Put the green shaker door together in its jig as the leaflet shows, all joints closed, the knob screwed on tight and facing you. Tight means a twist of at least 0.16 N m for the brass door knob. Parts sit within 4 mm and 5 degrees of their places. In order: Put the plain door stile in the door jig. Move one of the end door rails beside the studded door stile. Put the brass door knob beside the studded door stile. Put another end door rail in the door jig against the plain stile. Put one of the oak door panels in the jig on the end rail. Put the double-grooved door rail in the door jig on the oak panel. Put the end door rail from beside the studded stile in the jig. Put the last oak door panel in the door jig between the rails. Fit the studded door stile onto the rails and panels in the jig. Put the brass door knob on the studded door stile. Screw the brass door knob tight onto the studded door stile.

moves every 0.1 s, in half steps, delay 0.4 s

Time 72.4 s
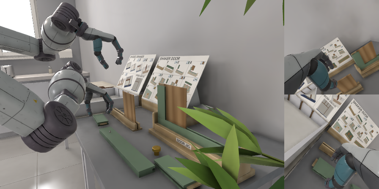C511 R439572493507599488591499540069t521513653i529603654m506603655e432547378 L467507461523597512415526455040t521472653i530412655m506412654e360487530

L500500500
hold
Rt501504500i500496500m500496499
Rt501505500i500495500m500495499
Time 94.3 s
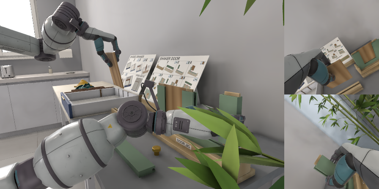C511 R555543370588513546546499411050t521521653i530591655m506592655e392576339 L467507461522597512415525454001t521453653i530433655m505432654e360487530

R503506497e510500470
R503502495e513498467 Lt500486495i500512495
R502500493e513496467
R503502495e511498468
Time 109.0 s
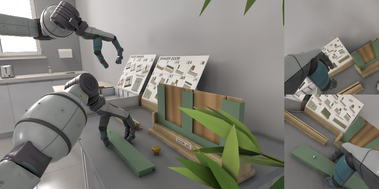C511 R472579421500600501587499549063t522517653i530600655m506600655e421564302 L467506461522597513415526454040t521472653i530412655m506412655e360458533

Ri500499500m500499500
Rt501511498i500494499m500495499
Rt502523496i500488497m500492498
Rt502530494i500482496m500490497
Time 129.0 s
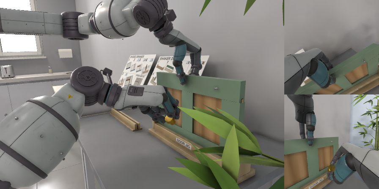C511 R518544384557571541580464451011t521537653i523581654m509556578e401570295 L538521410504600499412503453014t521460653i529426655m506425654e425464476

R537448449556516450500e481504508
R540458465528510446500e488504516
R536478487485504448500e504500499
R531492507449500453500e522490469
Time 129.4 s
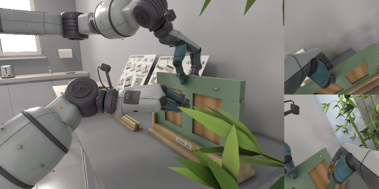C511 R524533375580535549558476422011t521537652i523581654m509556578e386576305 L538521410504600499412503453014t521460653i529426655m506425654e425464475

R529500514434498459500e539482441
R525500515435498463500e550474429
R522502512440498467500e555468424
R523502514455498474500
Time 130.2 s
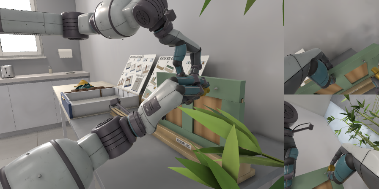C511 R536524371588500548531424443011t521537652i523581654m509556578e393571293 L538521410504600499412503453014t521460653i529426655m506425654e425464476

hold
L500502500
hold
hold
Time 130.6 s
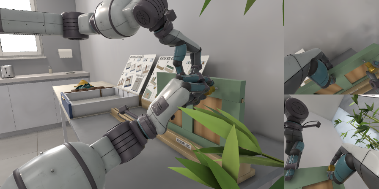C511 R540524374588499548526417450011t521537652i523581654m509556578e401568289 L538521411504600499412503453014t521460653i529426655m506425654e425464476

hold
Rt503512497
R503500503
R506500507
R506500507
R506502507
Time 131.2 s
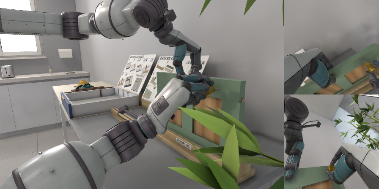C511 R540524374588500548527417451011t521537652i523581654m509556578e401568289 L538521410504600499412503453014t521460653i529426655m506425654e425464476

R508500506499500498500
R510500505
R509500504
R507500504
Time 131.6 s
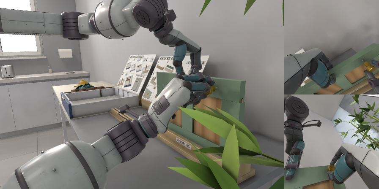C511 R541524375588500548527417451011t522537653i523581654m509556578e401568290 L538521410504600499412503453014t521460653i529426655m506425654e425464476

R500500500 L500498500
hold
hold
hold
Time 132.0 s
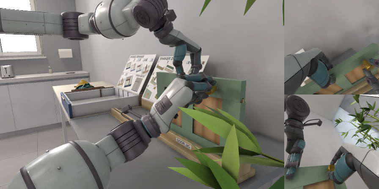C511 R542524375588499548526417451011t522537653i523581654m509556578e403568290 L538521411504600499412503453014t521460653i529425655m506425654e425464476

hold
hold
R496500499
R493500496t500512497
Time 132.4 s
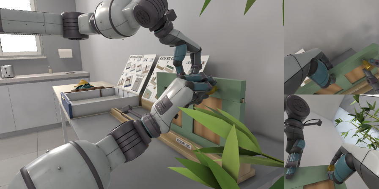C511 R542524375588499548526417451011t522537653i523581654m509556578e403568290 L538521411504600499412503453014t521460653i529425655m506425654e425464476

hold
hold
hold
L500500500
R498500501
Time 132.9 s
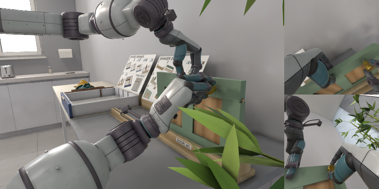C511 R542524375588499548526417451011t522537653i523581654m509556578e403568290 L538521411504600499412503453014t521460653i529425655m506425654e425464476

R498500501
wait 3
R500498500499500502500
hold
R498498501499500502500
R500500500
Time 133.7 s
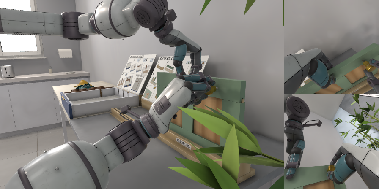C511 R541524375588499548526417451011t521537653i523581654m509556578e402568290 L538521411504600499412503453014t521460653i529425655m506425654e425464476

R505498503
R509498504
R510500505
R507502504
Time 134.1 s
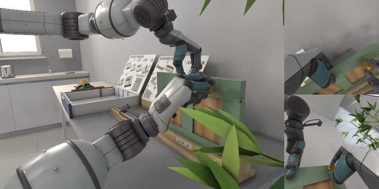C511 R541524375588501548528417451011t521537653i523581654m509556578e402568290 L538521411504600499412503453014t521460653i529425655m506425654e425464476

R498500499
L498498499
hold
hold
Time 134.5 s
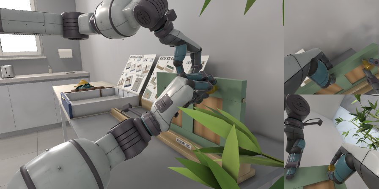C511 R543524376588501548527417451011t521537653i523581654m509556578e403568291 L539521411504600499412503453014t521459653i529425655m506425654e425464476

hold
hold
R498500499
R493500496
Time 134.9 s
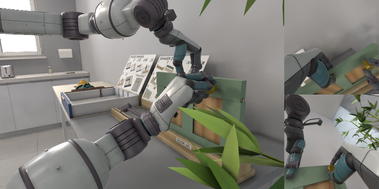C511 R542524376588501548528417451011t521537653i523581654m509556578e403568291 L538521411504600499412503453014t521460653i529425655m506425654e425464476

hold
hold
hold
hold
hold
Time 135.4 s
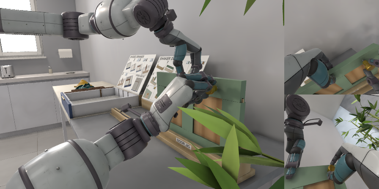C511 R542524375588501548528417451011t521537653i523581654m509556578e402568290 L538521411504600499412503453014t521460653i529425655m506425654e425464476

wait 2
R500498500
hold
R502498501
R505498503t502512497
R507498504
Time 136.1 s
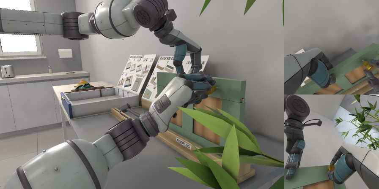C511 R541524375588501548528417451011t521537653i523581654m509556578e402568290 L538521411504600499412503453014t521460653i529425655m506425654e425464476

R507500504
R507502504 Lt502479493
R498500499
hold
hold
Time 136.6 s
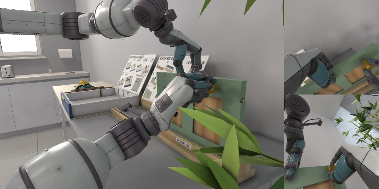C511 R542523376588501548528417451011t521537653i523581654m509556578e403568291 L538521411504600499412503453014t521460653i529425655m506425654e425464476

hold
hold
hold
R498500499
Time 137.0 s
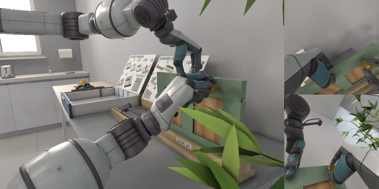C511 R542524376588501548528417451011t522537653i523581654m509556578e403568291 L538521411504600499412503453014t521460653i529425655m506425654e425464476

R493500498
hold
hold
hold
hold
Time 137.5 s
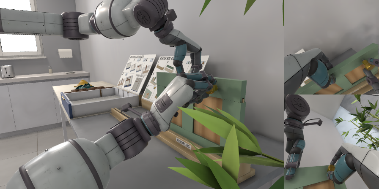C511 R542524375588501548528417451011t522537653i523581654m509556578e403568291 L538521411504600499412503453014t521460653i529425655m506425654e425464476

R499500498
hold
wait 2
R500498500499498502500
R500500500
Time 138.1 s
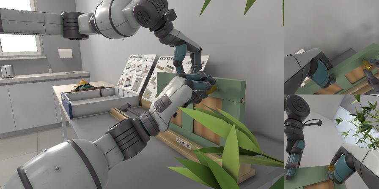C511 R542524375588501548528417451011t522537653i523581654m509556578e402568290 L538521411504600499412503453014t521460653i529425655m506425654e425464476

hold
hold
hold
hold
hold
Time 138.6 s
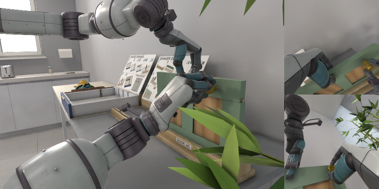C511 R542524375587502548529417452011t522537653i523581654m509556578e402568290 L538521411504600499412503453014t521460653i529425655m506425654e425464476

R502498499
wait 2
R501500502
hold
R502500501
hold
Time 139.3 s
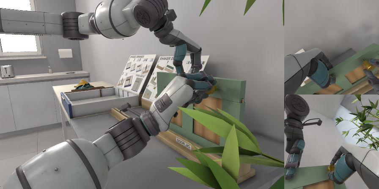C511 R542524375587503549529417452011t522537653i523581654m509556578e402568290 L538521411504600499412503453014t521460653i529425655m506425654e425464476

R502500501
hold
hold
R501500502
hold
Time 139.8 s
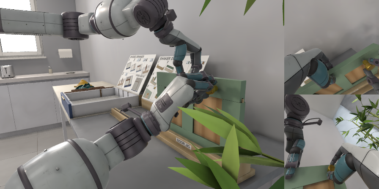C511 R542524375587502549529417452011t522537653i523581654m509556578e402568290 L538521411504600499412503453014t521460653i529425655m506425654e425464476

R502498501
hold
hold
R500500500
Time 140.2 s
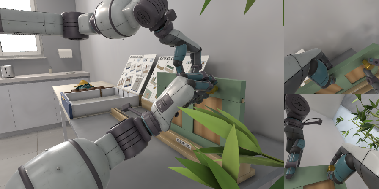C511 R543524376587503549529417452011t522537653i523581654m509556578e403568290 L538521411504600499412503453014t521460653i529425655m506425654e425464476

R502500501
hold
hold
R500500500
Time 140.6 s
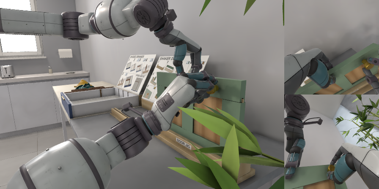C511 R543524376587503549529417452011t522537653i523581654m509556578e403568290 L538521411504600499412503453014t521460653i529425655m506425654e425464476

hold
R501500502
R502498501
hold
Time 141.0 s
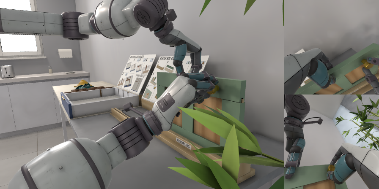C511 R543524376587503549529417452011t522537653i523581654m509556578e403568291 L538521411504600499412503453014t521460653i529425655m506425654e425464476

L500498500
R501500502
hold
R502500501
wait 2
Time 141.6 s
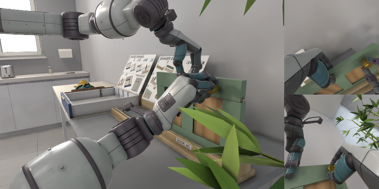C511 R544524376587502548529417452011t522537653i523581654m509556578e404568291 L538521411504600499412503453014t521460653i529425655m506425654e425464476

hold
R498498501
R496498499
R498500499
hold
R499498498
hold
R499498498
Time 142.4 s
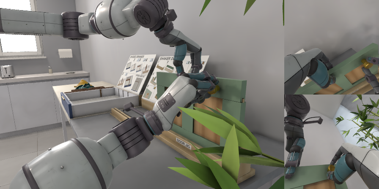C511 R544524376587503549529417452011t522537653i523581654m509556578e404568291 L538521411504600499412503453014t521460653i529425655m506425654e425464476

hold
R502500499
hold
Li501518493m501507497
R502498501
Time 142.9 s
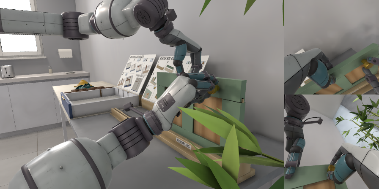C511 R544524376587503549529417452011t522537653i523580654m509556578e404568291 L538521411504600499412503453014t521460653i529425655m506425654e425464476

hold
hold
R501500502
R500502500
R498504501
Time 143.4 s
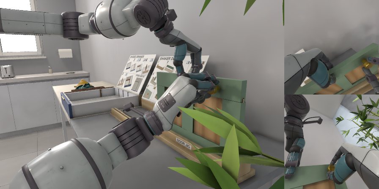C511 R544524376587503549529417452011t522537653i523580654m509556578e404568291 L539521411504600499412503453014t522460653i530425655m506425654e425464476

hold
R496500501
R494500502
R498500501
R502500501
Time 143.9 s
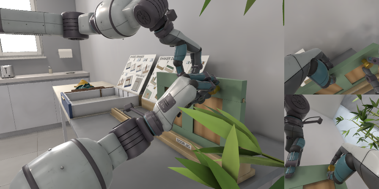C511 R544524376587502548529417452011t522537653i523581654m509556578e404568291 L538521411504600499412503453014t522460653i531425655m506425654e425464475

hold
R502500501
R501500504
hold
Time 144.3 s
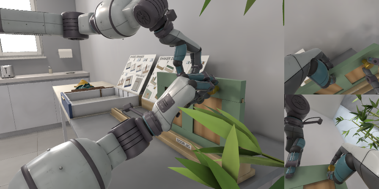C511 R544524376587502548529417452011t522537653i523580654m509556578e403568291 L538521411504600499412503453014t522460653i531426655m506425654e425464476

hold
R499502502
R494498502
R496496501
R501496502t502511497i502486496
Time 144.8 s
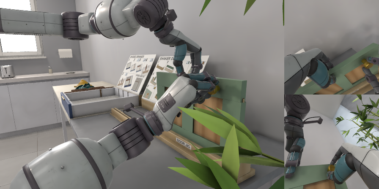C511 R544524376587502548529417452011t521537653i523581654m509556578e404568291 L538521411504600499412503453014t522460653i531425655m506425654e425464476

R505498503
hold
R502500501
R501498502
R497496503
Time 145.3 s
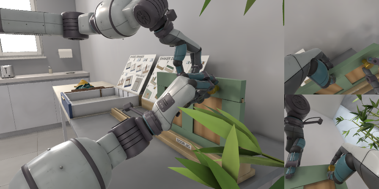C511 R544524376587502548529417452011t521537653i523581654m509556578e404568291 L538521411504600499412503453014t522460653i531426655m506425654e425464476

R498498501
R499498498
R502500499
R502498501
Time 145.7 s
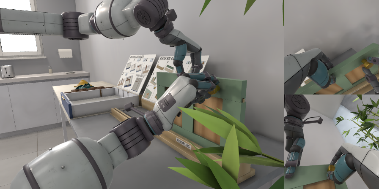C511 R544524376587503548529417452011t521536653i523580654m509556578e404568291 L539521411504600499412503453014t522460653i531425655m506425654e425464476

R503500503
hold
R499496502
R498496499
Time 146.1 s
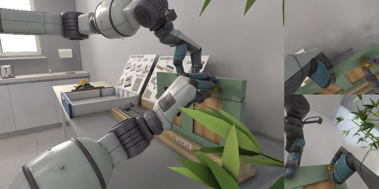C511 R544524376587503549529417452011t521536653i523580654m509556578e404568291 L538521411504600499412503453014t522460653i531425655m506425654e425464476

R499500498
hold
R502500501
R503498503
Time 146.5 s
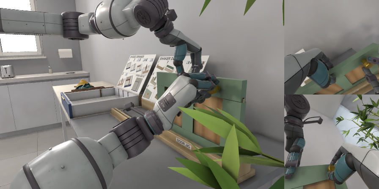C511 R544523376587503548529417452011t521536653i523580654m509556578e404568291 L539521411504600499412503453014t522460653i531425655m506425654e425464475

hold
hold
R499498498
hold
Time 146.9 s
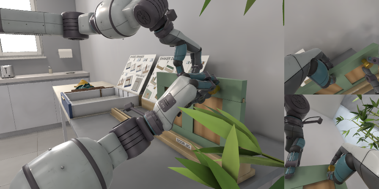C511 R544524376587503549529417452011t521536653i523580654m509556578e404568291 L539521411504600499412503453014t522460653i531425655m506425654e425464475

hold
R502500501t502513497i502488497
hold
R503500503
R502500499
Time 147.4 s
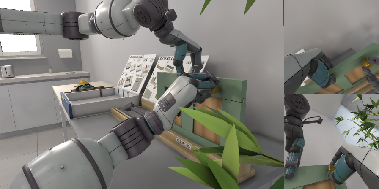C511 R544524376587503549529417452011t522536653i523580654m509556578e404568291 L539521411504600499412503453014t522460653i531425655m506425654e425464475

R499500498 Lt502479493i499519493
hold
R501500502
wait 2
R502500501
R500502500
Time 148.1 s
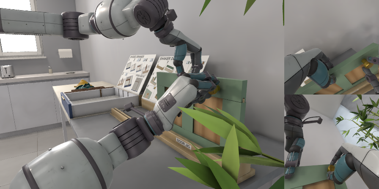C511 R544524376587502549529417452011t522536653i524580654m509556578e404568291 L539521411504600499412503453014t522460653i531425655m506425654e425464475

R498504501
hold
R496504499
R498500499
R500500500
R503500503
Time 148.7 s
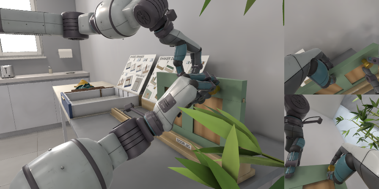C511 R544524376587502549529417452011t522537653i524580654m509556578e404568291 L538521411504600499412503453014t522460653i531425655m506425654e425464475

R503500503
hold
R502500501
R501502502
